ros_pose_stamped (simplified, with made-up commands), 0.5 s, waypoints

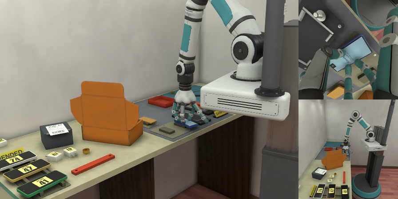R 407 -137 38, 0 0 -100, 38 93 0, 32, tips 0 -23 146, 110 -36 132, 14 20 146, -14 20 146, -110 -36 132. Base. Camera -323 1235 600, 54 -79 -28, -83 -56 -3
pose: {position: {x: 0.4065, y: -0.1372, z: 0.0382}, orientation: {x: 0.194, y: 0.981, z: -0.001, w: 0.001}}
gripper: {position: 0.0322}
thumb: {thumb_x: 0.0000, thumb_y: -0.0235, thumb_z: 0.1460}
index: {index_x: 0.1101, index_y: -0.0358, index_z: 0.1318}
middle: {middle_x: 0.0143, middle_y: 0.0199, middle_z: 0.1460}
ring: {ring_x: -0.0141, ring_y: 0.0199, ring_z: 0.1459}
little: {little_x: -0.1100, little_y: -0.0357, little_z: 0.1319}
base: {forward: 0.0000, left: 0.0000, turn_left: 0.000}

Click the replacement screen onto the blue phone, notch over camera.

pose: {position: {x: 0.4048, y: -0.1373, z: 0.0201}, orientation: {x: 0.194, y: 0.981, z: -0.001, w: 0.001}}
gripper: {position: 0.0243}
thumb: {thumb_x: 0.0000, thumb_y: -0.0196, thumb_z: 0.1448}
index: {index_x: 0.1026, index_y: -0.0337, index_z: 0.1379}
middle: {middle_x: 0.0121, middle_y: 0.0165, middle_z: 0.1449}
ring: {ring_x: -0.0122, ring_y: 0.0169, ring_z: 0.1447}
little: {little_x: -0.1027, little_y: -0.0330, little_z: 0.1373}
base: {forward: -0.0001, left: 0.0000, turn_left: 0.000}
